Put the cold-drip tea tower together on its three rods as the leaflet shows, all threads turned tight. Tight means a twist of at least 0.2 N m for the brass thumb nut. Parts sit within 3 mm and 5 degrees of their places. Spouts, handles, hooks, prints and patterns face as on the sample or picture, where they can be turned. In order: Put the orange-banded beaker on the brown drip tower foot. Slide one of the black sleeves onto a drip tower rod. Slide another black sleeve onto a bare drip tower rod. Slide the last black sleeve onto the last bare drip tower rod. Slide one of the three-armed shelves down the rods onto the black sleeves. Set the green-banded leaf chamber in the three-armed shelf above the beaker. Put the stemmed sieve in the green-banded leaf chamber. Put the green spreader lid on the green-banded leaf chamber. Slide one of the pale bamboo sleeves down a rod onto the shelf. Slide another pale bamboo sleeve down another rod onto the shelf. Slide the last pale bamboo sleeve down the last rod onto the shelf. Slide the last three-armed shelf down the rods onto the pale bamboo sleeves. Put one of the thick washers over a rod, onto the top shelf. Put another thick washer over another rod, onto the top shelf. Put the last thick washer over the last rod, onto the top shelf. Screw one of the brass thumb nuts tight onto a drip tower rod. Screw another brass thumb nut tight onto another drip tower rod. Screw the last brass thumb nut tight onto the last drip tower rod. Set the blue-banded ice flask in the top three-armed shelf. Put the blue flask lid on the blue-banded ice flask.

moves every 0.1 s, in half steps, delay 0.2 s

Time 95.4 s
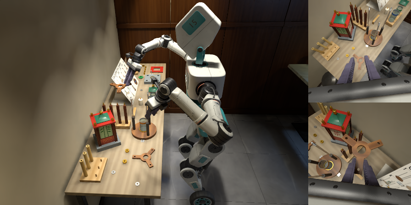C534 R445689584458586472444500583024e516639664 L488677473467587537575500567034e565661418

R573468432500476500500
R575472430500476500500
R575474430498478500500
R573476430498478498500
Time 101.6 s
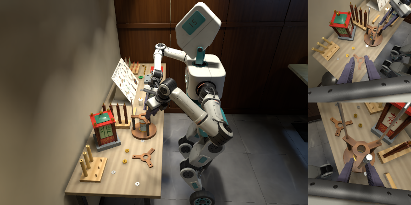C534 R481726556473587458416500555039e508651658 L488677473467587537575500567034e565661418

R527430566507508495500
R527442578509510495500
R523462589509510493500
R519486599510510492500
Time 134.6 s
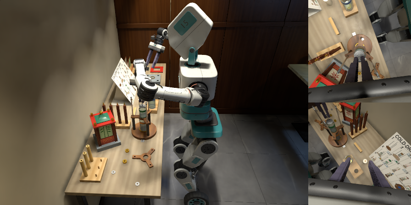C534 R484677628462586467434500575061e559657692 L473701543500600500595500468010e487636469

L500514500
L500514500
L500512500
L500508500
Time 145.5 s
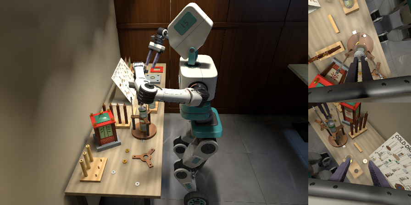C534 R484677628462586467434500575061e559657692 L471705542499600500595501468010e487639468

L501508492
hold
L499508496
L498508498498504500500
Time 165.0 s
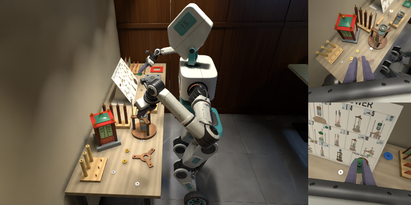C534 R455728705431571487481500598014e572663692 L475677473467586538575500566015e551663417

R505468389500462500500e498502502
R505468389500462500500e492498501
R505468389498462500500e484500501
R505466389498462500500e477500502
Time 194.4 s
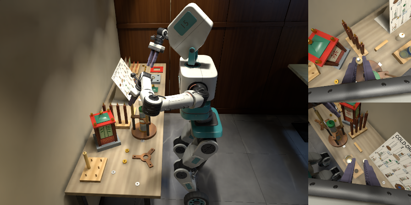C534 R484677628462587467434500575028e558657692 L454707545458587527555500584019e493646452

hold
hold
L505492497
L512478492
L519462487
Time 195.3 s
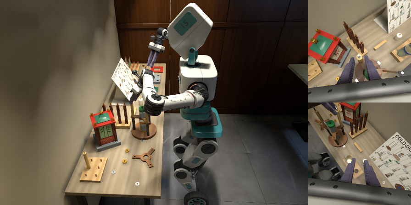C534 R484677628462587467434500575028e558657692 L458698542458586527555500584034e496642449

L501470462500494500504
L482488442500494500500
L459510430500494500500e536520456
L443528421500492500500
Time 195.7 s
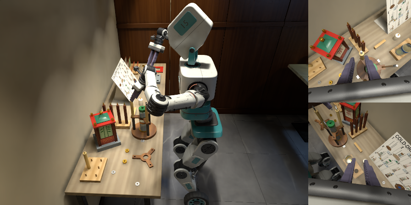C534 R484677628462587467434500575028e558657692 L459691536457586526552500585034e502642443

L437532418498492500500
L439534418498494500500
L439534416500492500500
L438534416500492500500
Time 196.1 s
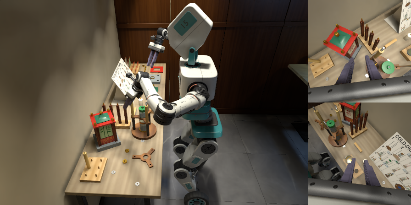C534 R484677628462587467434500575028e558657692 L447697518456587524548500588038e509649434

L437532418500492502500
L437532418500492502500e519514485
L439534418500492500500
R500500500 L439532418500494500500
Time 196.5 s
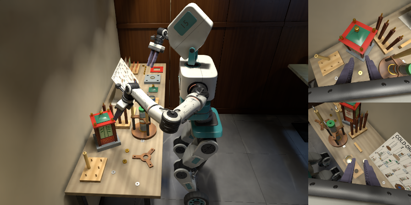C534 R484677628462587467434500575028e558657692 L434705500455587522543500590038e514654429

L439534418500494502500
L437532418500492502500
L437532418498492502500
L439532418498492502500
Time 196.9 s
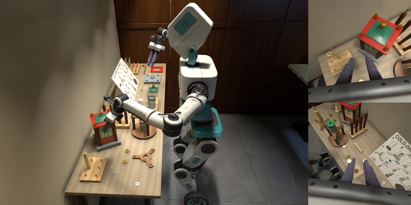C534 R484677628462587467434500575028e558657692 L420712482454587520539499592038e514658429

L439532420500492502500
L446530428500494500500
L456524439500494500500
L468516460
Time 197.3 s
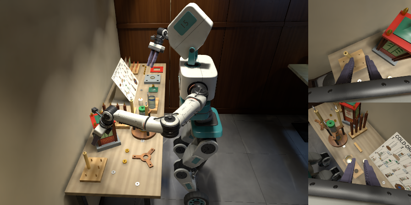C534 R484677628462587467434500575028e558657692 L407719464453587517534500594038e510661432

L480508476
L490504488498498502500
hold
hold
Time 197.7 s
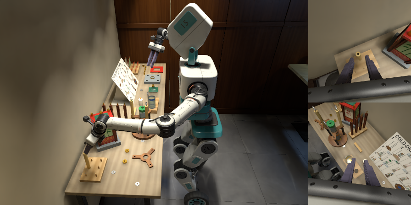C534 R484677628462587467434500575028e558657692 L401722456453587516532500595038e507662434

hold
L493514503e493496507
L485530505
L476542508
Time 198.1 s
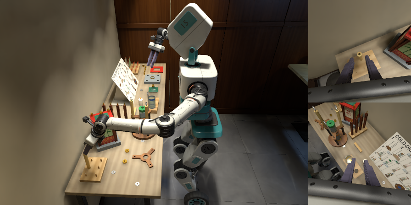C534 R484677628462587467434500575028e558657692 L400723456452586515531501595038e507662434

L474548508
L474546510502500500500
L478538508
L485524505
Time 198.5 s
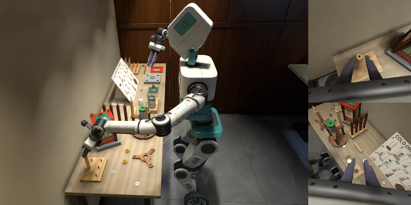C534 R484677628462587467434500575028e558657692 L395732458452587515531500595038e501666439

L493512503
hold
hold
hold
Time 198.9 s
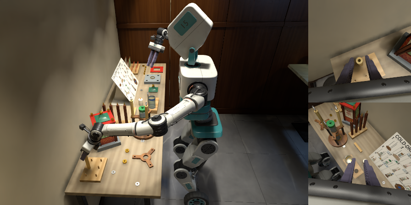C534 R484677628462587467434500575028e558657692 L393737459452586516531500595038e499667441

L500500500500500500471
hold
L500500500
hold
hold
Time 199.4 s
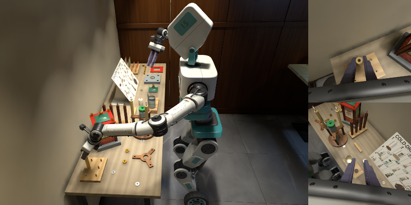C534 R484677628462587467434500575028e558657692 L393737459452586516531500595018e499667441

hold
L500482500
L500462500
L500442500500502500500
L500426502500506500500
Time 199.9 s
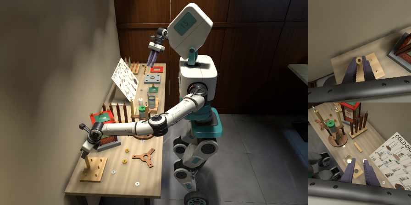C534 R484677628462587467434500575028e558657692 L393733459452586516531500595018e499666441

L505408505500514500500
L512398512500520500500
L522396524500522498500
L531400534500522498500
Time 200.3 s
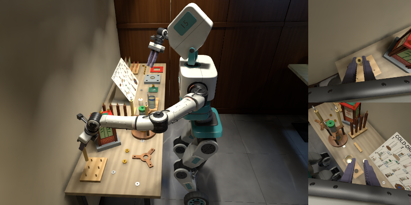C534 R484677628462587467434500575028e558657692 L394714460454586520540500592018e500659440

L540410548500524500500
L549420557500524500500
L557434567500522500500
L565446572500522498500e525478484
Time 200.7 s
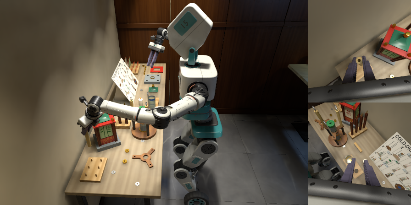C534 R484677628462587467434500575028e558657692 L402694470458586528555500583018e503652438

L570458577500522498500e523480486
L571466581500520498500
L573472584500520498500
L573472582502520498500
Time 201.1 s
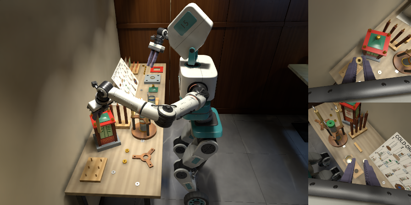C534 R484677628462587467434500575028e558657692 L417684486463587533568501574018e508648435

L573472582502520498500
L573472582500520498500
L571470583500520500500
L571470581502520500500e496478510
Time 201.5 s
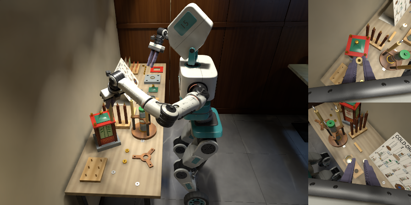C534 R484677628462587467434500575028e558657692 L433678504468587539578500563018e509646435

L573472582502520498500
L573470582500520498500
L571470581500520498500
L571470581500520500500
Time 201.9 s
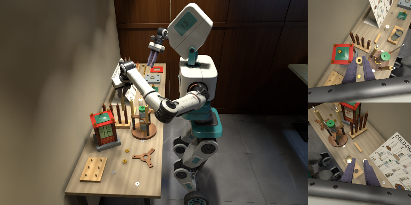C534 R484677628462587467434500575028e558657692 L449671522474587543586500551018e507641438

L573470582502520500500
L573470582502520500500
L571472581500520498500e481462541
L571472579500518498500
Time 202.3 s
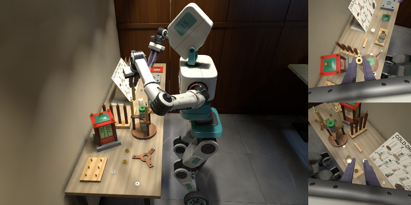C534 R484677628462587467434500575028e558657692 L465665540481586546593501537018e503636445

L567474573500518500500
L556478563502516500500
L537496543502512498500
L520514524502510498500
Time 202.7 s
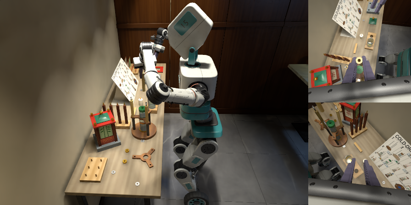C534 R484677628462587467434500575028e558657692 L479659556487587548597500525018e499628455

L508516510
L502506502500502500500
hold
hold
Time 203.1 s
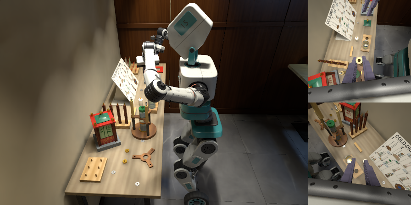C534 R484677628462587467434500575028e558657692 L482661560490586549598499521018e497629456

L500516498
L500530498
L498528498
L500518500
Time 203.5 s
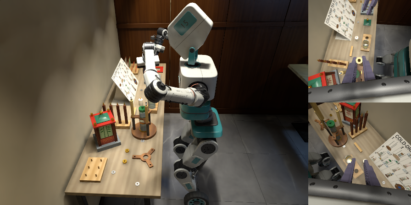C534 R484677628462587467434500575028e558657692 L482664559490587549598500520018e497630455

L500512500
L500512500
hold
hold
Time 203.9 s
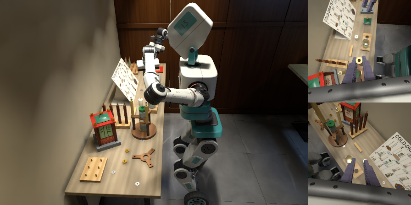C534 R484677628462587467434500575028e558657692 L482668559490586549598500520018e497631455

L500500500
hold
L500502500
L500518500
L500538500
L498552500e500516490
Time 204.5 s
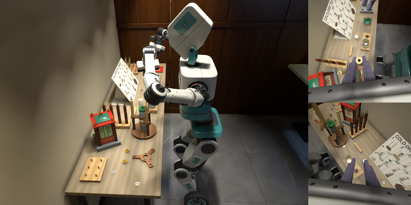C534 R484677628462587467434500575028e558657692 L482670559490587549598500520018e497632454

L500558500
L500558500
L500560498
L500560500
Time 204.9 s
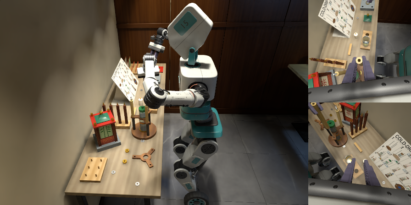C534 R484677628462587467434500575028e558657692 L482682559490586549598500520018e496637453

L500560500
L500560500
L500558498
L500556500
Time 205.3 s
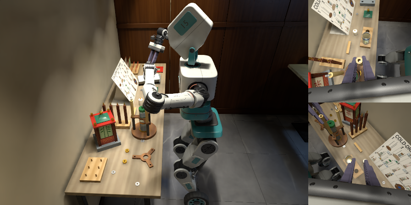C534 R484677628462587467434500575028e558657692 L482695559490587549598500520018e494643451

L500552500e496516499
L498538500
L500520500
L500508498
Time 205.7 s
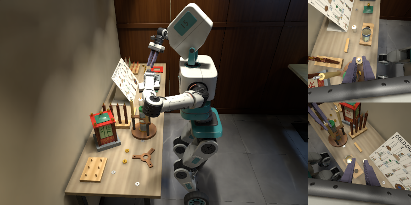C534 R484677628462587467434500575028e558657692 L482706559490586549598500520018e493647451

hold
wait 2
L500500500500500500500
hold
hold
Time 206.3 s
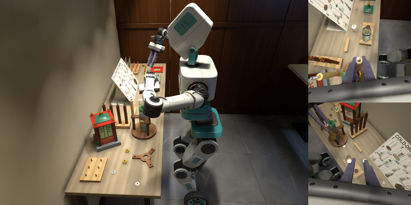C534 R484677628462587467434500575028e558657692 L482707559490586550598500520018e493647451

hold
L500500500500500500516
hold
hold
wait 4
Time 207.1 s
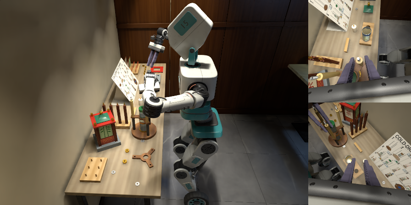C534 R484677628462587467434500575028e558657692 L482707559490586550598500520034e493647451

L501490494
L503478484
L504462476
L505452470498500500500
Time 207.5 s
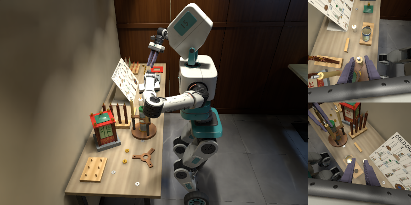C534 R484677628462587467434500575028e558657692 L482704558490586550598500520034e495646449

L504456474
L504464478
L506456468496498499500
L507444450494496499500
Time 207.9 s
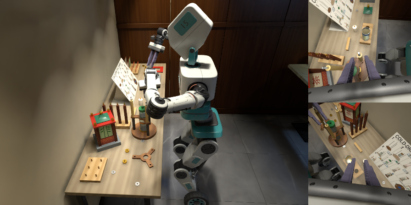C534 R484677628462587467434500575028e558657692 L483695552490587549598500521034e499644445

L509448426494494499500
L508464406492492499500e562500446
L506494395490492498500e569516441
L504526395490492496512e571536441
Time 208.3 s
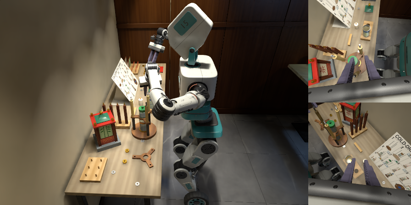C534 R484677628462587467434500575028e558657692 L485684537488589545597501525034e510642436

L501550401492494497500
L500562407492494497500
L500568409492494497500
L498568408492494499500
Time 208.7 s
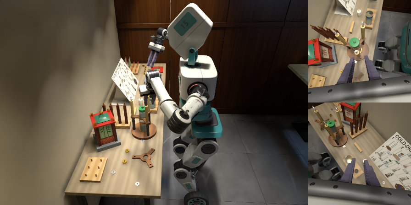C534 R484677628462587467434500575028e558658692 L486693515488591539595500530046e526652424

L500566409492494499500
L500566409492494499500
L499566411492494499500
L499566411492494497500
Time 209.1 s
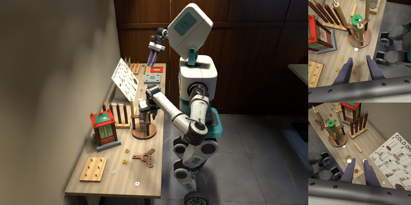C534 R484677628462586467434500575028e558657692 L485708495487593535594501534046e544661418

L499572414494494497500
L499580423494494497500
L500586433492494499500
Re500500502 L498594443492492499500e518506501
